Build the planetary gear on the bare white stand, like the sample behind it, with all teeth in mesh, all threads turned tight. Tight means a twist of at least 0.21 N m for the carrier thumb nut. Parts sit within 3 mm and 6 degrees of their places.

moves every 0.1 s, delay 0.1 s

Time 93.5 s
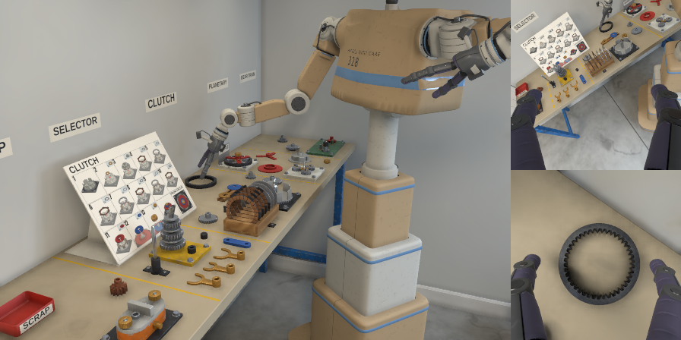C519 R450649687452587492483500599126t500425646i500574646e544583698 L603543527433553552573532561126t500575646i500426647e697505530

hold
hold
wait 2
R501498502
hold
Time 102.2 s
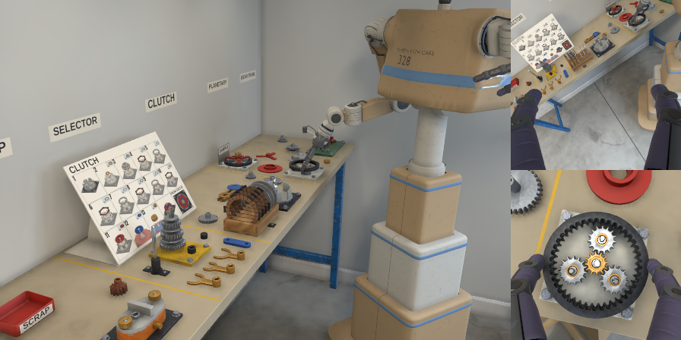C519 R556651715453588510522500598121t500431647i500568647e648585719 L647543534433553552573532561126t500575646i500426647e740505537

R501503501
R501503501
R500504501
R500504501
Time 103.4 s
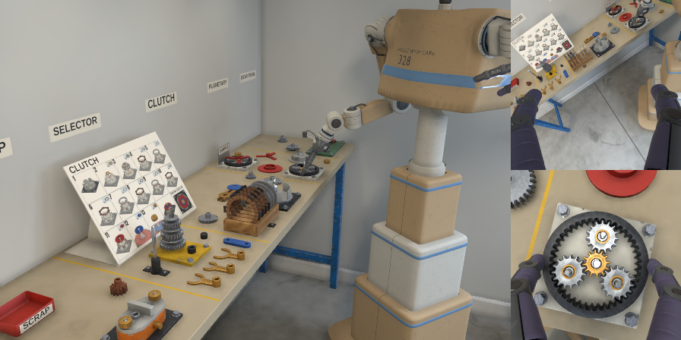C519 R556656715452587510522501598120t500431647i500568647e648585718 L647543534433553552573532561126t500575646i500426647e740505537

R500499501500500500500
hold
R499499501
hold
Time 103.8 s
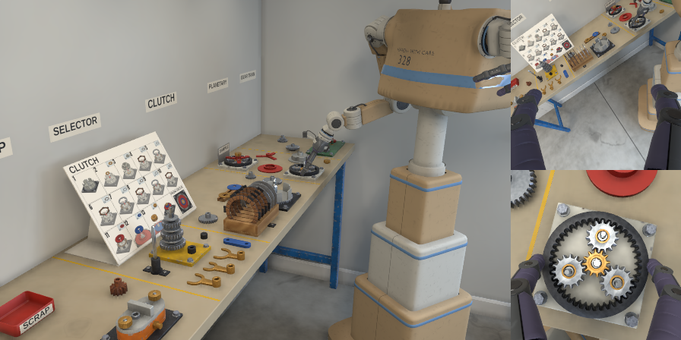C519 R556656715452587510521501598120t500431647i500568647e648585718 L647543534433553552573532561126t500575646i500426647e740505537

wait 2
R499500501t500528504i500454502
Rt500510502i500483503
Rt500499500i500501500
Rt500497500i500503500
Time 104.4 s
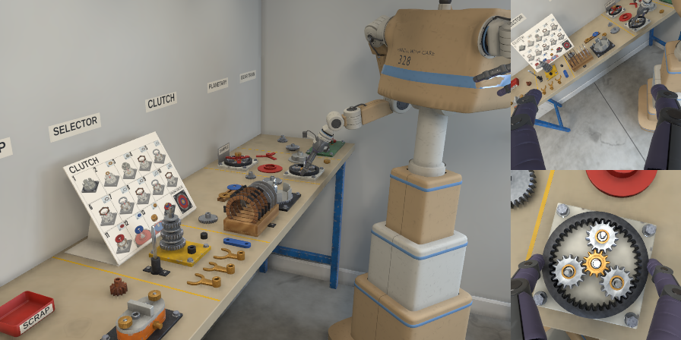C519 R556656715452587510522501598122t500431647i500569647e648585718 L647543534433553552573532561126t500575646i500426647e740505537

Rt500495500i500503501
Rt500497500
hold
hold
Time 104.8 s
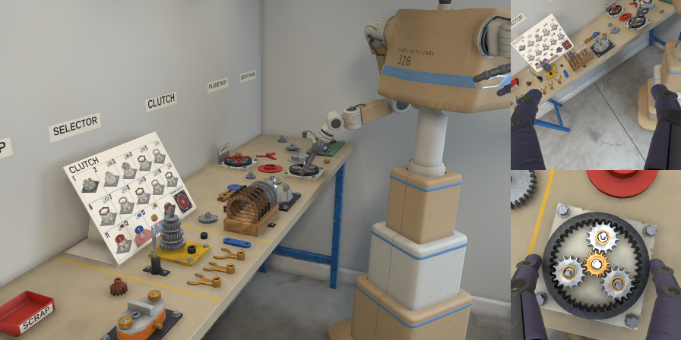C519 R556656715452587510522501598126t500426647i500573647e648585718 L647543534433553552573532561126t500575646i500426647e740505537

R500499501
R500495501
R500489501
R499480503t500499500
R497471506500499499500t500503500i500497499
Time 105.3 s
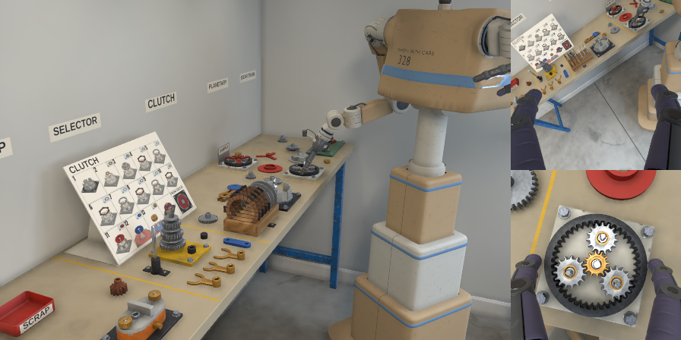C519 R556653715452587510522501598126t500426646i500573648e649585719 L647543534433553552573532561126t500575646i500426647e740505537

R489469517500498499500t500511500i500490499
R480473530500497499500i500490499
R475482540500495499500t500510499i500490499
R475490544500495498500t500507499i500490499
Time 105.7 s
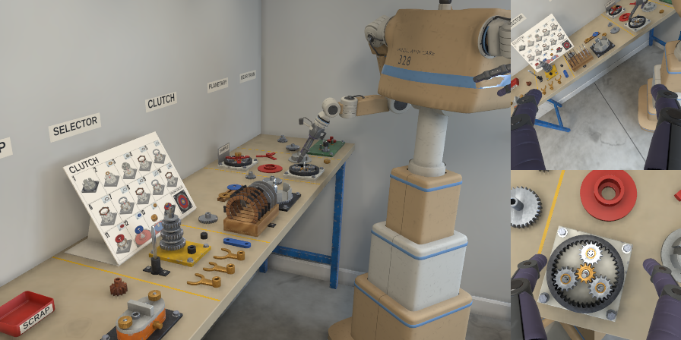C519 R550641724453588509518500598110t500436647i500563647e642588716 L647543534433553552573532561126t500575646i500426647e740505537

R475496545500495498500t500506500i500489500e448510501
R473498548500494498500t500506500i500488500e446504519
R473499548500494498500t500506500i500488500e450498530
R473499546500494498500t500507500i500488500e457492535
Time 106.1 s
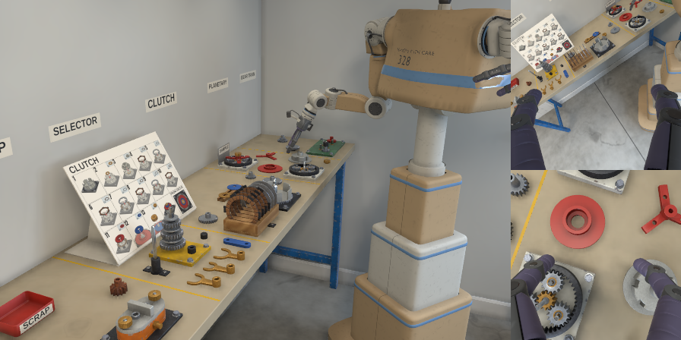C519 R538639744454589505510500599090t500444646i500550647e620590722 L647543534433553552573532561126t500575646i500426647e740505537

R473499545500495498500t500508500i500488500e463486538
R472499547500495498500t500508500i500488500
R473502546500495499500t500508500i500488500
R474505544500495499500t500508500i500489500
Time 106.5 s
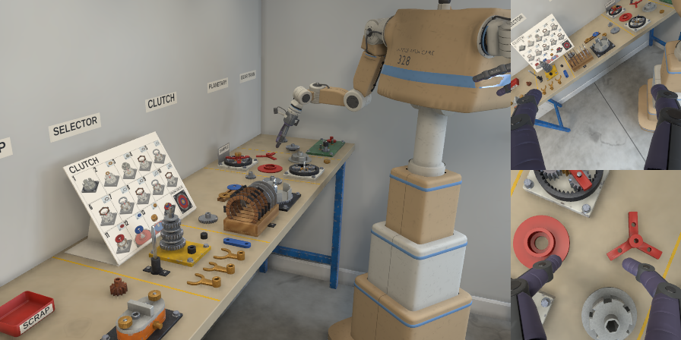C519 R528640761456590502503500600069t500452646i500538647e608585734 L647543534433553552573532561126t500575646i500426647e740505537

R479511536501496499500t500508500i500495500
R485518527501497499500t500511500i500495500
R493519516t500512500
R499515506t500502499i500496499
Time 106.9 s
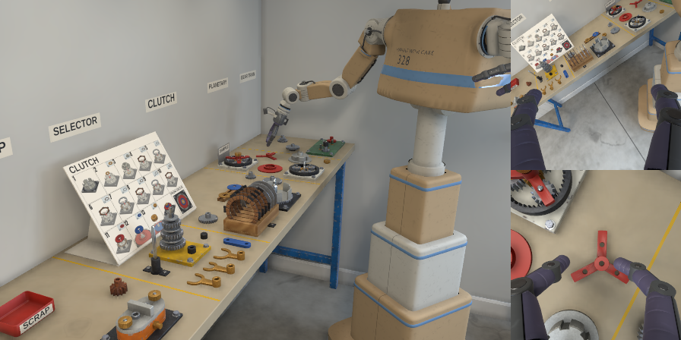C519 R518645777458591498497500600048t500464646i500529647e594572748 L647543534433553552573532561126t500575646i500426647e740505537

R502508500t500509498i500483496
Rt500502500i500497500
Rt500512498i500487497
Rt500501501i500509502
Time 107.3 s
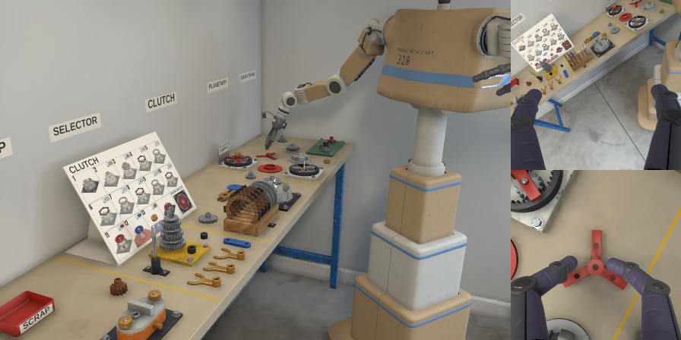C519 R518649777458591499497500600031t500472645i500519645e594572748 L647543534433553552573532561126t500575646i500426647e740505537

hold
Ri500510502
hold
R502500500
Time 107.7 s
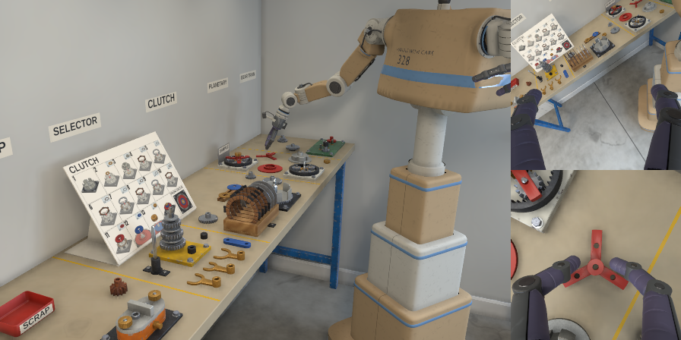C519 R518649777458591499497500600036t500473646i500526647e594572748 L647543534433553552573532561126t500575646i500426647e740505537

hold
R501499500
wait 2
R501501500
R501504500
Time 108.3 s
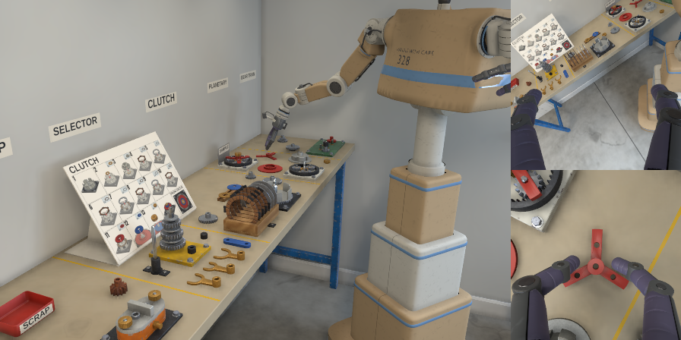C519 R518649777458591499497500600037t500473646i500527647e594572748 L647543534433553552573532561126t500575646i500426647e740505537

R503509500
R504513501
R504515501
R502515501t500505500i500495500
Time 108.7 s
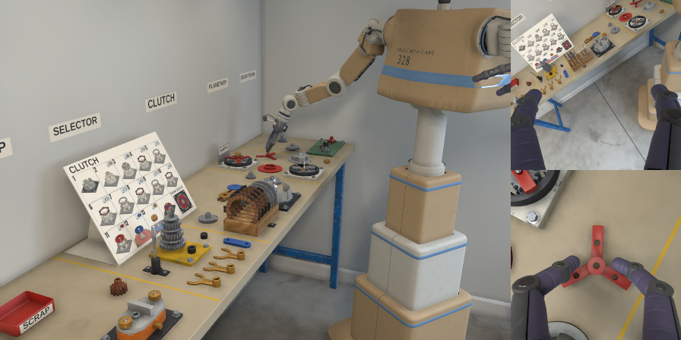C519 R519654777458591499497500600037t500473646i500527647e593572748 L647543534433553552573532561126t500575646i500426647e740505537

R501511501
R501507500t500505500i500495500
R501503500500500500500t500505500i500495500
Rt500505500i500495500
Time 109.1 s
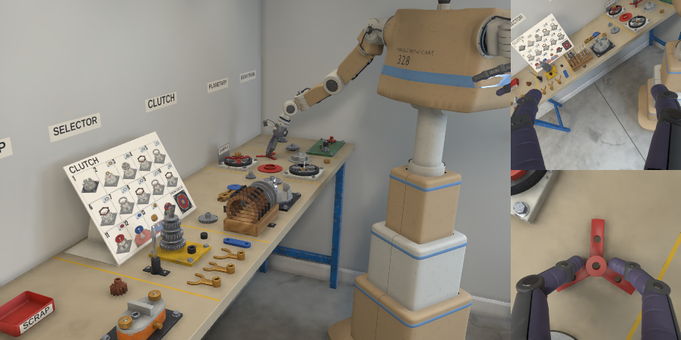C519 R519659777458591499497500600028t500478646i500522647e590570748 L647543534433553552573532561126t500575646i500426647e740505537

Rt500505500i500495500
Rt500502500i500499500
Rt500504499i500494498
Rt500508497i500487495
Rt500512495i500482493
hold
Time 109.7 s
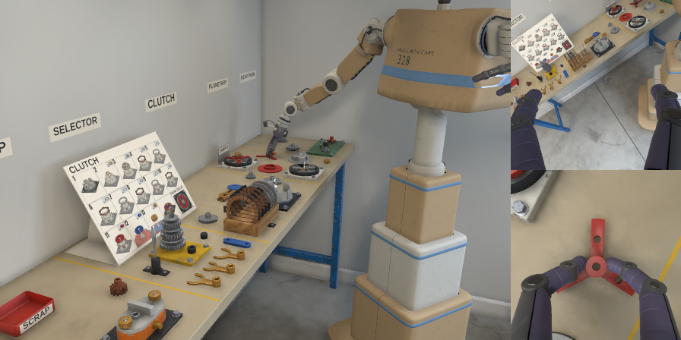C519 R519659777458591499497500600020t500482646i500519646e590570748 L647543534433553552573532561126t500575646i500426647e740505537

R501498501t500512495i500482493
R501493501
R501486500
R501474498
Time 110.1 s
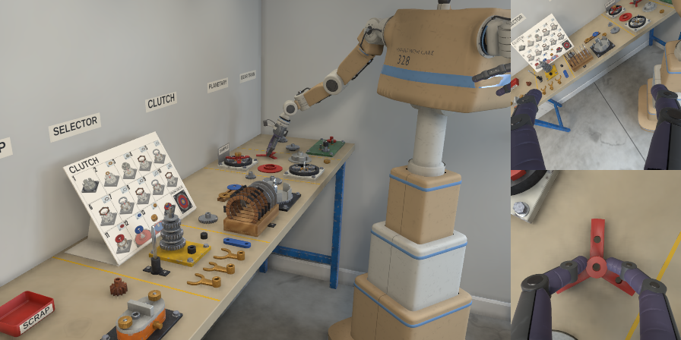C519 R519656778458591499497500600019t500483646i500519646e592571748 L646543534433554552573532561126t500575646i500426647e740505537

R504465493499501500500
R512463481499504500500t500512495i500480492
R521467467500507500500
R528477456500509500500
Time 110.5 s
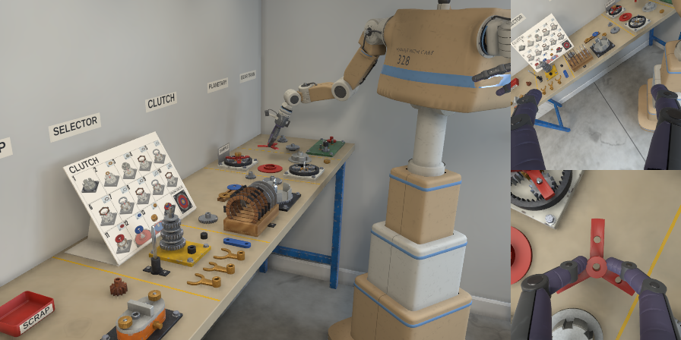C519 R523642770458591501502500600019t500483645i500519646e603580741 L647542534433554552573532561126t500575646i500426647e740505537

R531488451500510500500
R531495449499510500500e534521456
R531498447499511500500
R531500447499511500500
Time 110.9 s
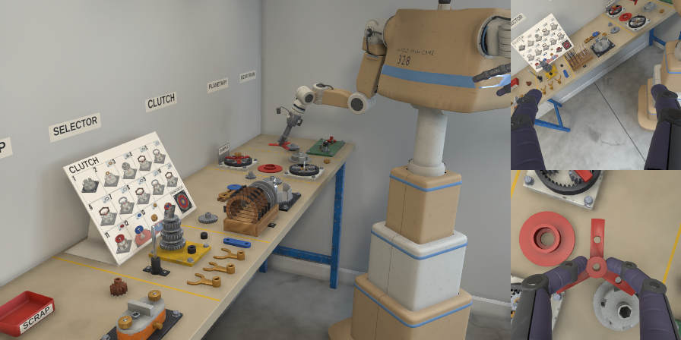C519 R536639749458590508518499598019t500483645i500519646e618589723 L647543534433554552573532561126t500575646i500426647e740505537

R530501449499510500500
R527501453499510500500e550492515
R524500456499509501500e537483547
R523502459499508501500e513476567
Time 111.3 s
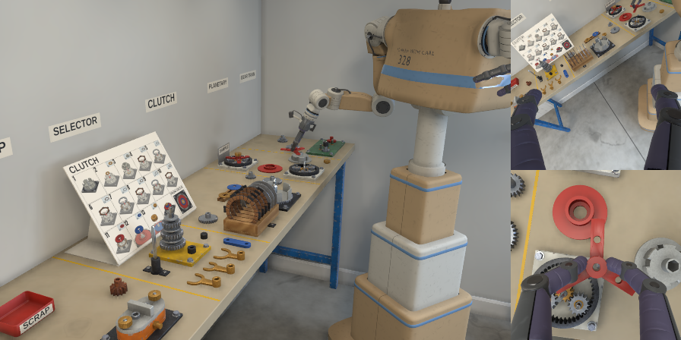C519 R548638728459590514532500595019t500483645i500519646e637586728 L647543534433553552573532561126t500575646i500426647e740505537

R522505460499507500500e482472572
R519509471499505499500e468477554
R512510486499503499500e476488524
R505507493e489497506
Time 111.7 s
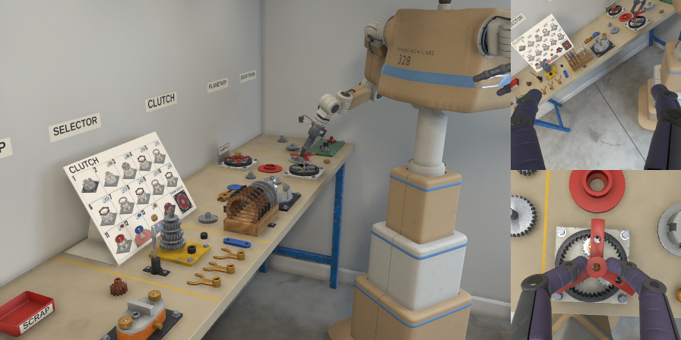C519 R555642717461590517540500592019t500483645i500519646e628577751 L647543534433553552573532561126t500575646i500426647e740505537

Re498501498
hold
hold
hold
